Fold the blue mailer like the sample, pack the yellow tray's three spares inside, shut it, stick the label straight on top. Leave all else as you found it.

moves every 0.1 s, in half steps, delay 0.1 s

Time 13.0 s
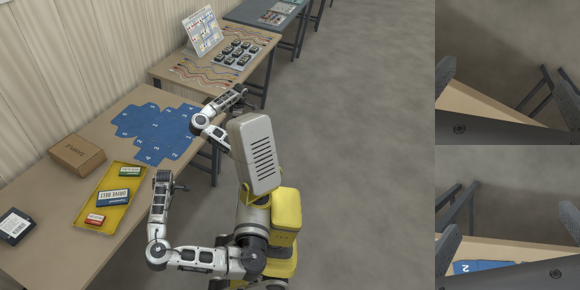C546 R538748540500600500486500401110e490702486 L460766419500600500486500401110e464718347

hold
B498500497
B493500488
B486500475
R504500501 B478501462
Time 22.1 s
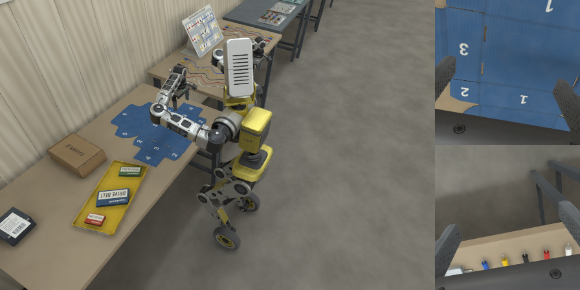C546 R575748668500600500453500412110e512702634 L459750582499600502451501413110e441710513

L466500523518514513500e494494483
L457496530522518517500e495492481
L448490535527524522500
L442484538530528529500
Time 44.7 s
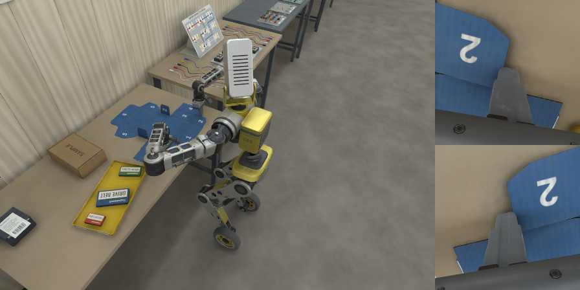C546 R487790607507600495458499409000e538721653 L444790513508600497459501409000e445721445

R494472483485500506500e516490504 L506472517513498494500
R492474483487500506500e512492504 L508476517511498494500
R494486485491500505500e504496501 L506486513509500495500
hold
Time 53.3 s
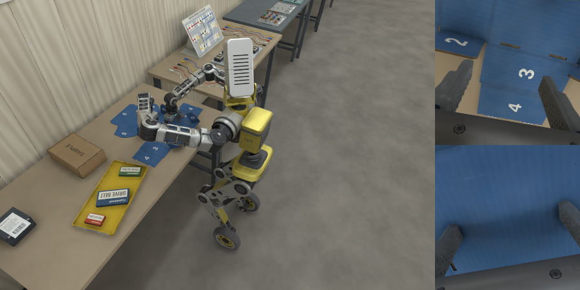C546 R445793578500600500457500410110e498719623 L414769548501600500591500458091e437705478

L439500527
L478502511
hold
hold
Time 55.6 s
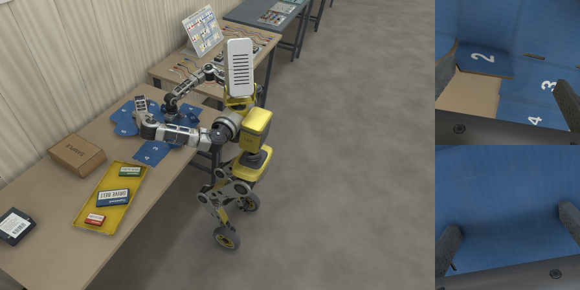C546 R445793578500600500458500409110e498719623 L410774551498600501590502457110e435709484

L559484468492500485500
L561490469486500474500
L561498471483500465500
L559508470483502463500
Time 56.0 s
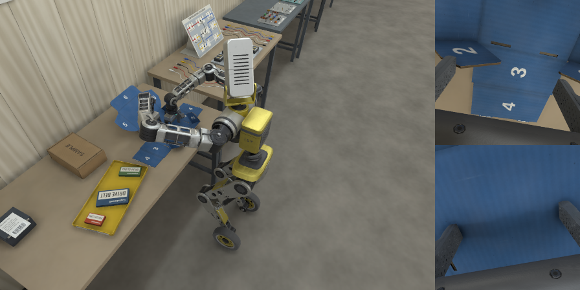C546 R445793578500600500458500409110e498719623 L422768545507600497590492457110e437705478

L553520471484502469500
L546530475487500478500
L535536481492500487500
L522536485498500498500
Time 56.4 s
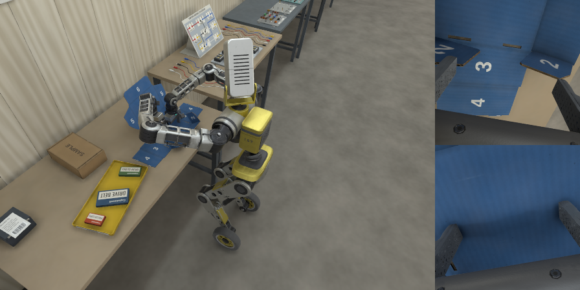C546 R445793578499600500458500409110e498719623 L432769540521597490588477458108e436706477

L509534491501500504500
L503532494503500507500
L496528499501500504500
L490528501498500500493
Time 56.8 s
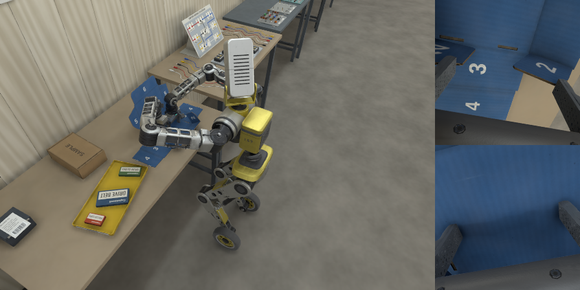C546 R445793578499600500458500409110e498720623 L435771539515599494589484457110e437706472

L485530504
L483532506498500498488e496508514
L481534505500500500500e496508512
L481536503499500504487e497508508
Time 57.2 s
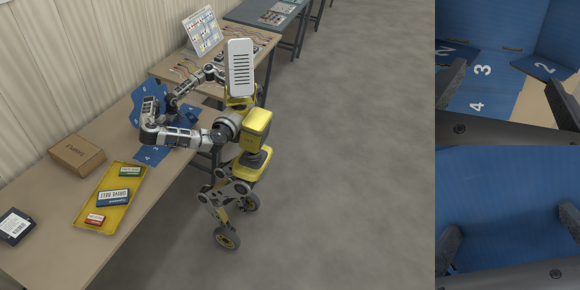C546 R445793578499600500458500409110e498719623 L433771540516599493589483457089e437706474

L481538503501500506500
L485538504501500506489
L485542504503500507500
L488538502504502511490
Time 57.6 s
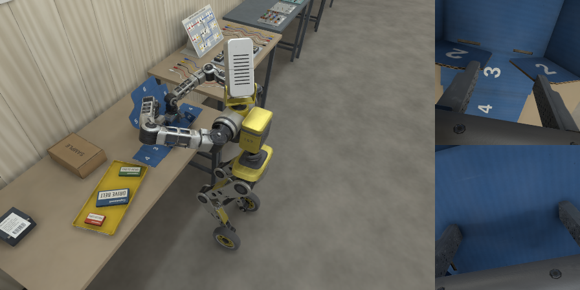C546 R445793578499600500458500409110e498719623 L430772542511599496590488457061e437706475

L486542500502502510500
L488540500502500510491
L490544499503500509500
L492540499501500506491
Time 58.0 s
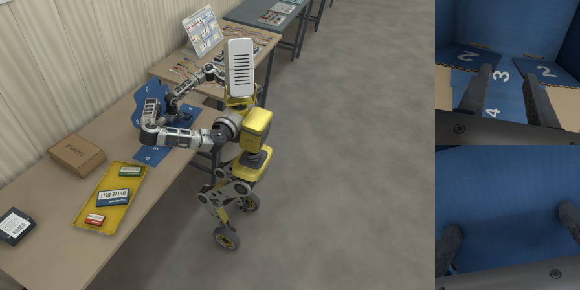C546 R445793578499600500458500409110e498719623 L428774543502600500590498457037e437706473

L494548497500500502500
L494544497498500500488
L494544497
hold
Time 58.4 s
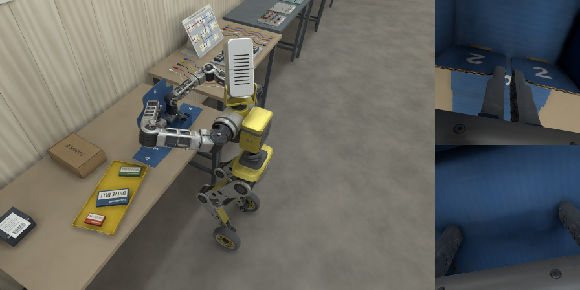C546 R445793578499600500458500409110e498719623 L428777542499600501590501457008e437707472

hold
R503474507
R506428515498500498490
R508392527
R516394541498500500460e538440532
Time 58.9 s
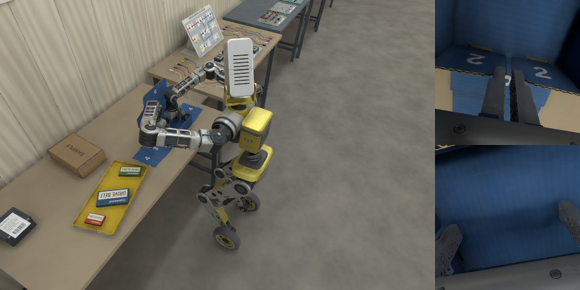C546 R446785579500600500458500409110e500716625 L428778543500600501590501457008e437707472

R525416560
R534442582500500498466
R544472600
R550496611500500500475
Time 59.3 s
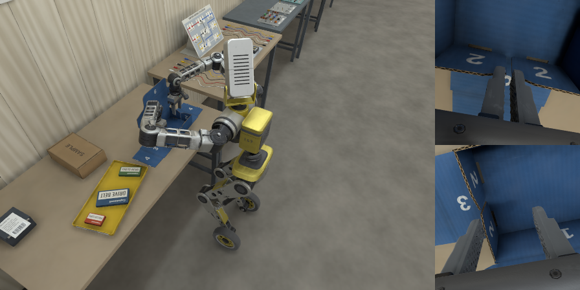C546 R452766592500600500458499409040e510706634 L428778543500600501590501457008e437707472

R550516613
R547530608498500500492e581518553
R546550602496500499500e576526544 L494530499
R544564600496502499495e575534537
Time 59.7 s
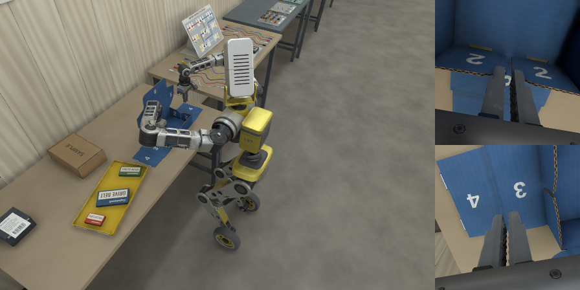C546 R463768616499600499458498409005e528708647 L428778543500600501590501457008e437707472

R542572597496502501500e570540531
R539566591496502501500e563536524
R526542556
R507516519
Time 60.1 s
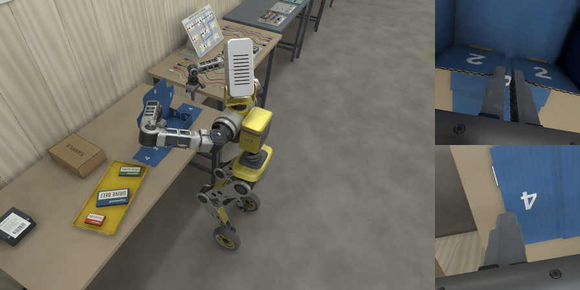C546 R473782636498600495457494410000e544716654 L428778543500600501590501457008e437707472

hold
hold
hold
hold
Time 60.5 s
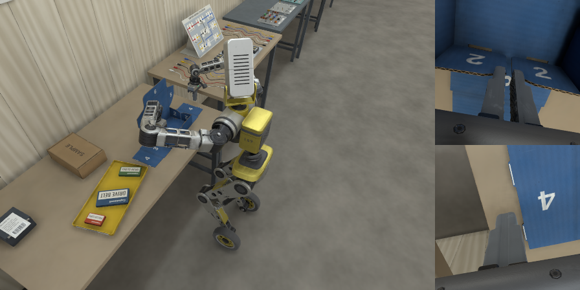C546 R475783639498600495457494410000e545717655 L428778543500600501590501457008e437707472

R494502501
R492504501
hold
hold
hold
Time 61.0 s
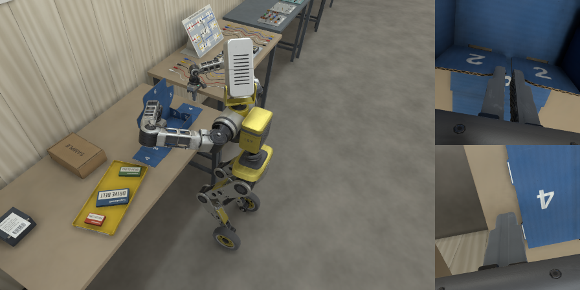C546 R474784639498600495457495410000e545717655 L428778543500600501590501457008e437707473

R494532499505498497500
R492560497509498495500
R493556495
R494532497502500498500
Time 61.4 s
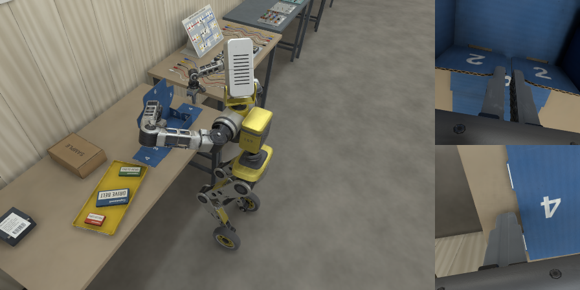C546 R474791638500600499457499410000e542719654 L428778543500600501590500457008e437707473

R495514495
R493508493
R492506489
R492506487
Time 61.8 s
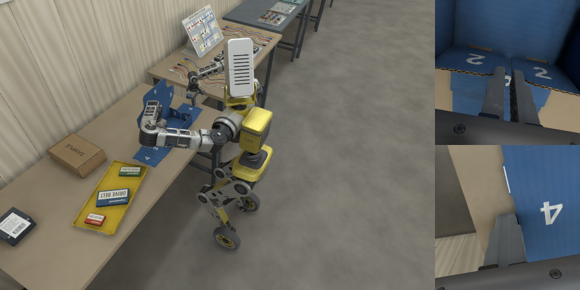C546 R473793637500600500457500410000e540720654 L428778543500600501590501456008e437707473

hold
R493504491
R493500491
R493492491
R493482491
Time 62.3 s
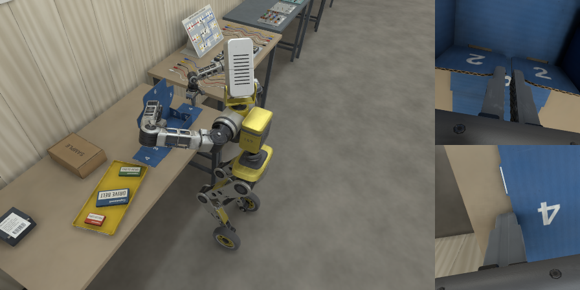C546 R473793637500600501457501410000e540720654 L428778543500600501590501457008e437707473

R492476489
R490470486
R490466484
R487466480
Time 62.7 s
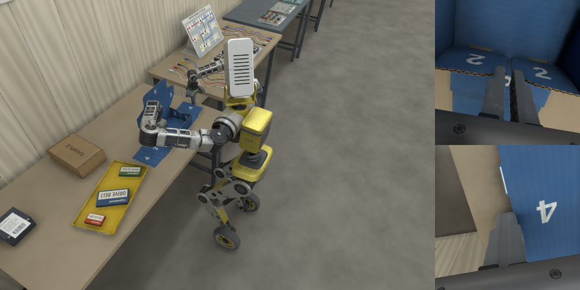C546 R473789636501600501457501410000e540719654 L428778543500600501590501457008e437707472

R487468478e493478495
R485470476e491480495
R485476476
R489488482
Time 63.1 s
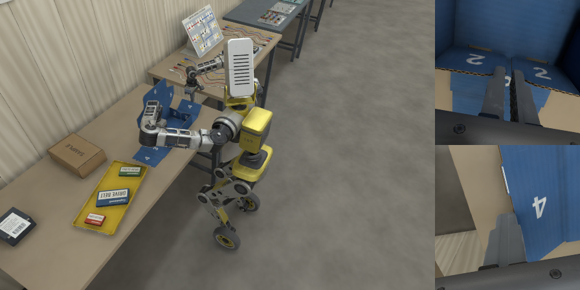C546 R471781633501600500457501410000e539715653 L428778543500600501590501457008e437707473

R492498489
hold
hold
R506524517493500503500
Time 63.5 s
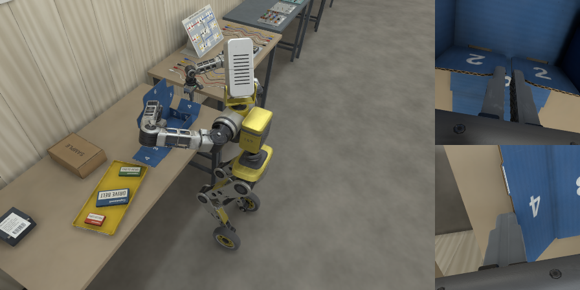C546 R470779631500600500457500410000e538714652 L428778543500600501590501456008e437707473

R515546537489500506500
R513566534487500506500
R504568517489498504500
R498546502
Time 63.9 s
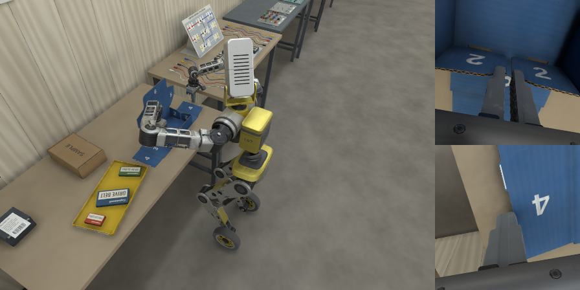C546 R473787636497600494457493410000e543719654 L428778543500600501590501456008e437707472

R493516491498500500500
R492492489494500501500
R493478493487500506500
R491468491480500509500
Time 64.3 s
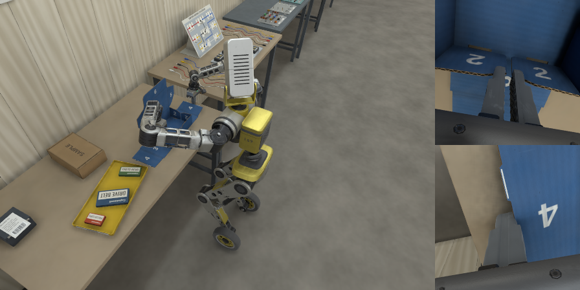C546 R472792636496599490458489410000e543721655 L428778543500600501590501456008e437707473

R490462486474500512500
R487462480469500516500
R486466474469500518500
R483470467473500518500
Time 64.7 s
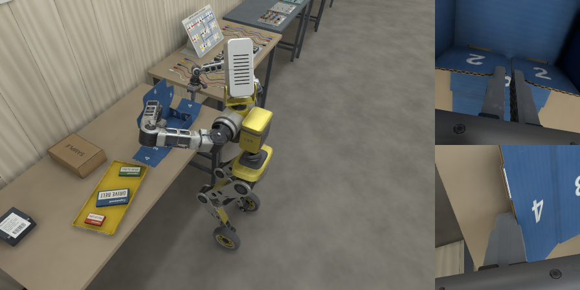C546 R471784633486595472460469414000e549722656 L428778543500600501590501456008e437707473

R480476461479498519500e514504502
R475486450491498517500e504498501
R471490439506500515500e494490499
R469482435516502516500e486484498
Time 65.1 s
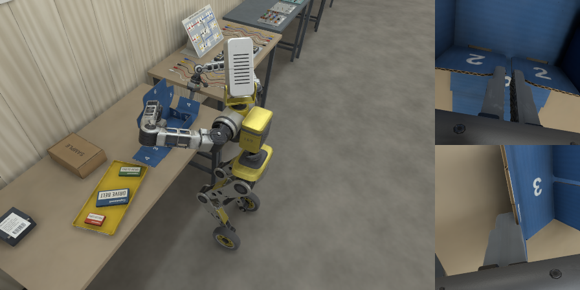C546 R468778626475588459465452419000e552723656 L428778543500600501590501456008e437707473

R470472431519502519500e477478494
R468466431519500521500e475472494
R468466431519500519500
R468472431518502517500
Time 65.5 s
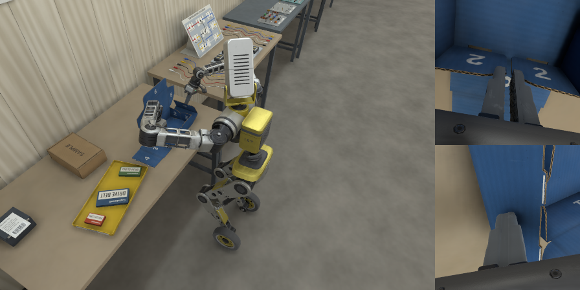C546 R461772610461587471472458414000e548718655 L428778543500600501590501456008e437707473

R468482431516504513500
R473494449513504508500
R482504471507502505510
R492510497504500503508
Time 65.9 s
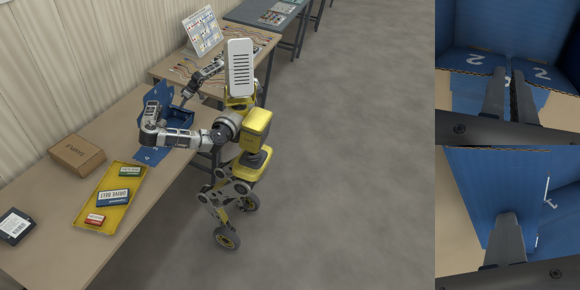C546 R455767597451586482473466410000e537713652 L428778543500600501590501456008e437707473

R498512512502500500540
R501514520502502500540
R501514522502502500540
R498512514502500500540
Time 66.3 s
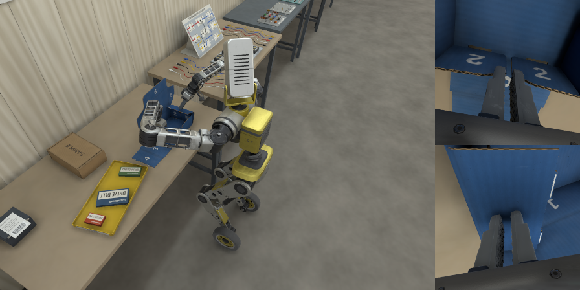C546 R455769597450585485473468409010e537714652 L428778543500600501590501456008e437707473

R497508504502500500538
hold
hold
hold
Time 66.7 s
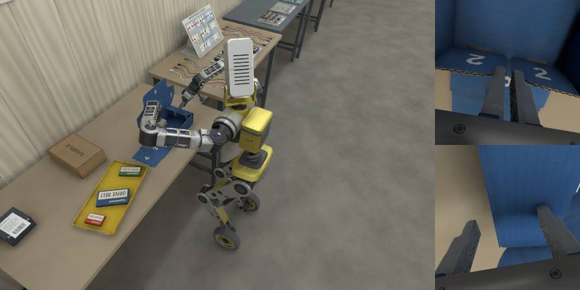C546 R456770599449585486473469409066e538714653 L428778543500600501590501456008e437707473

hold
R486518486498500500500 L496528497
R476534472500500502500 L498528500
R472540472508504499500 L498528502
R475538480519510497500 L500528502498500498504
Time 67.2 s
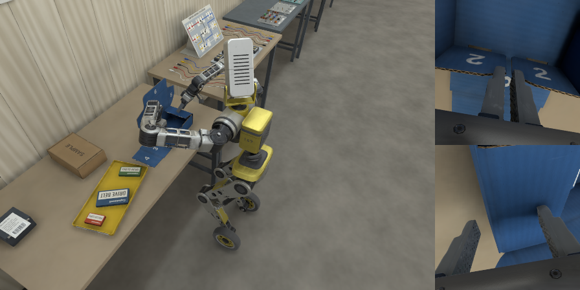C546 R454773596448584485474468409066e535716652 L428778543499600501590501457008e437707473

R483538493523512495500 L500526502498500498504
R491538505523512493491e452494473 L500526502498500500503
R500536512521512493500 L500526502498500500503
R504534515517510492490 L498526500498500498503
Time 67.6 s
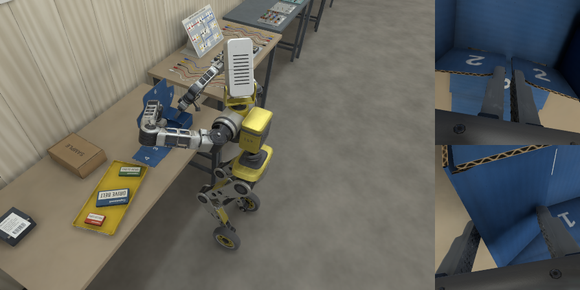C546 R450781594451587502466483408057e523716646 L429777544499600501590501457009e436707473

R508530515515508492487 L496526497498500498503
R508522515513508492480 L497526495496500499503
R506514515511508494500 L497526495496500499503
R502506512507504495500 L497526495498500498503
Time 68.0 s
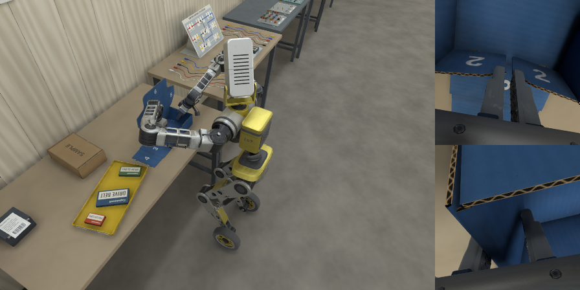C546 R452786597455588516459495409028e518716643 L429777544499600501590501457009e436707474

R501504510505502497500 L497526495498500498503
L497526495496500499503
R501504508502502498483 L497526495496500499503
L497526495496500497503
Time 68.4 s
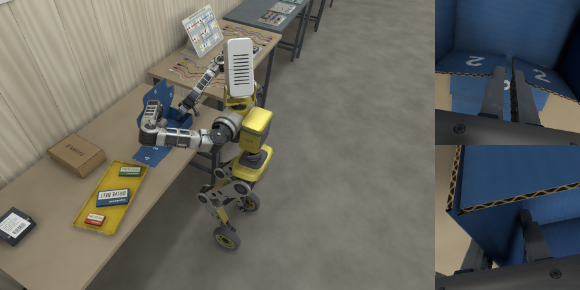C546 R452786597457588519457499409029e517715642 L429777544499600502590501457009e436707473

L497526495496500497503
L497526495496500499503
L497526495498500500503
R499506506505500497490 L499526496498500498503
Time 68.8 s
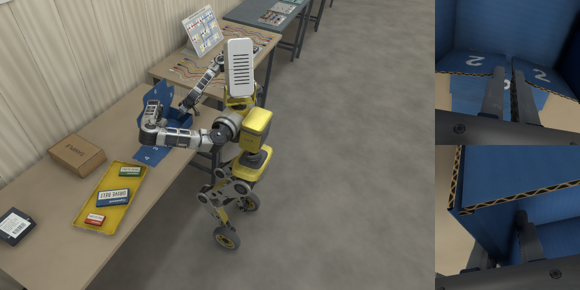C546 R453786597456588518457497410021e518716642 L429777544499600501590501457009e436707474

L497526495496500497503
R499504506 L497526495496500497503
R499500506 L497526495496500497503
R499498506 L497526495498500500503
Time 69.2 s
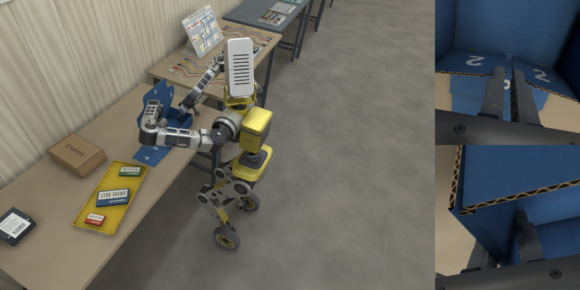C546 R453786598456588518457497410020e518716642 L429777544499600501590501457009e436707474

L497526495498500500503
R499500504504500499491 L499526496496500497503
R499502504504500499491 L499526496496500497503
R497502504502500498491 L499526496496500497503
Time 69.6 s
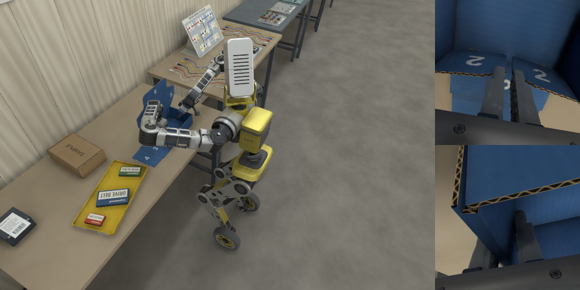C546 R453786598457588519457498410017e518715642 L429777544499600501590501457009e436707473

R498502502502500498492 L499526496498500500503
L497526495498500500503
L497526495496500497503
L497526495496500497503
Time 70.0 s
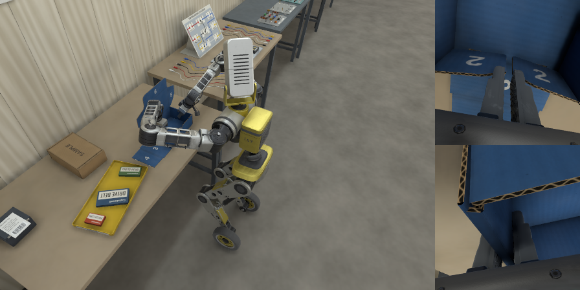C546 R453786598457588519456498410012e518715643 L429777544499600502590502457009e436707473

L499526496498500498503
L499526496498500498503
L497526495496500497503
L497526495496500499503
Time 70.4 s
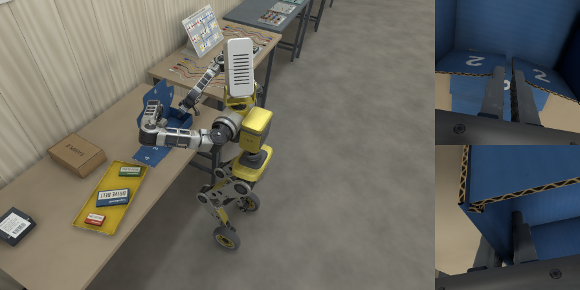C546 R453786598457588519456499410012e518715642 L429777544499600502590501457009e436707473

L497526495496500499503
L497526495498500498503
L497526495498500498503
L497526495496500497503
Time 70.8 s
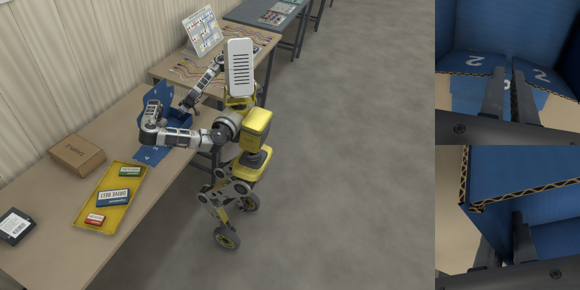C546 R453786598457588520456499410012e518715642 L429777544499600501590501457009e436707473

L497526495496500499503
L497526495498500500503
L497526495498500498503
L497526495496500497503
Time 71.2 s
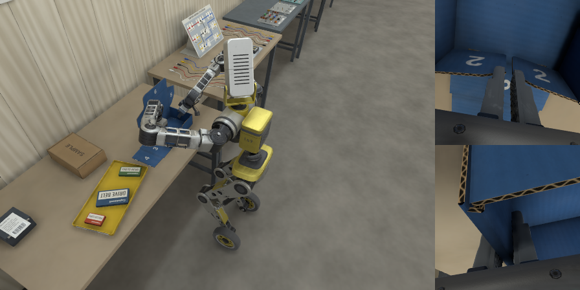C546 R453786598457588520456499410012e518715642 L429777544499600502590501457009e436707473

L497526495496500499503
L497526495498500500503
L497526495498500498503
L497526495496500497503
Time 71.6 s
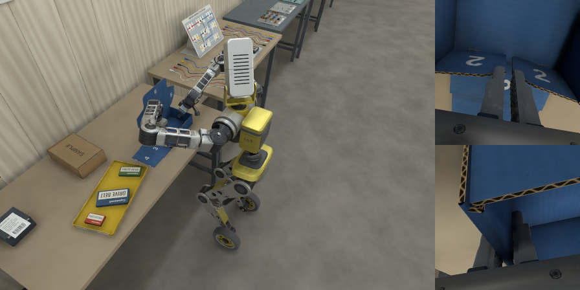C546 R453786598457588520456499410012e518715642 L429777544499600501590501457009e436707474

L497526495496500497503
L497526495498500500503
L497526495498500500503
L497526495496500497503
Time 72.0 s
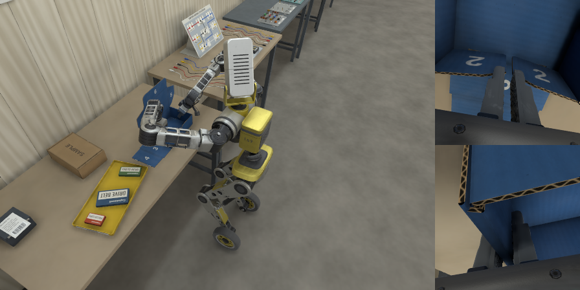C546 R453786598457588520456499410011e518715642 L429777544499600501590501457009e436707474

L497526495496500497503
L497526495498500498503
L497526495498500500503
R496508499502500498508 L497526495496500499503
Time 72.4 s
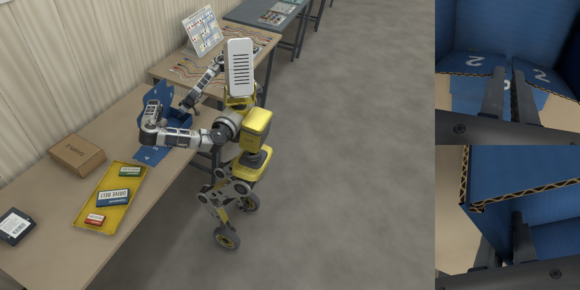C546 R453786598457588520456499410011e518715642 L429777544500600501590501457009e436707474

R496522499 L497526495496500497503
R496534499 L497526495498500498503
R498544500498498498508 L497526495498500498503
R500544500 L497526495496500497503
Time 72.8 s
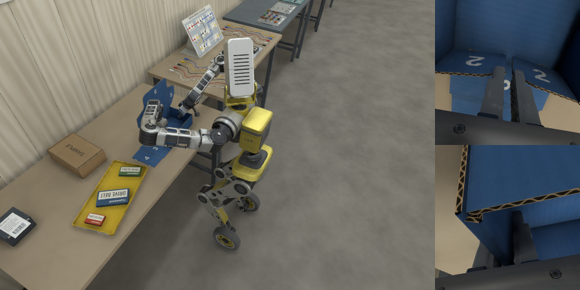C546 R453787599457588521456500410012e517716642 L429777544499600502590501457009e436707474

R500542500 L497526495496500497503
R500546502 L497526495496500497503
R500548502 L497528495496500497503
R497548504 L497528495496500497503
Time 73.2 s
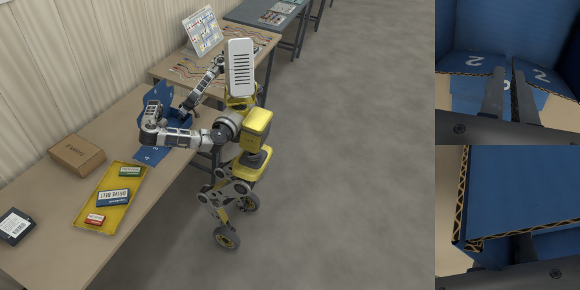C546 R453790598458588520456500410012e516718642 L429777544499600502590501457009e436707474

L497528495496500497503
R497546504 L497526495496500497503
L497526495496500497503
R497546504502500502510 L497526495496500497503
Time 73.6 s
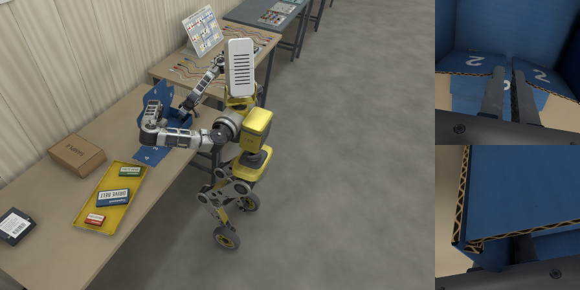C546 R453790598459589520456500410012e516718642 L429777544499600502590502457009e436707474

L497526495496500497503
L497528495496500497503
R497544506503500505500 L497526495496500497503
L497526495496500497503
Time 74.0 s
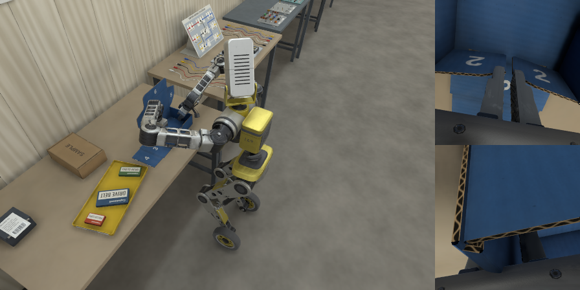C546 R453790598460590518457499410022e517718642 L429777544499600502590502457009e436707474

R497544508505500505497 L497526495496500497503
R497544508505500505496 L497526495496500497503
R497544508505500505497 L497526495497500495503
L497526495497500495503
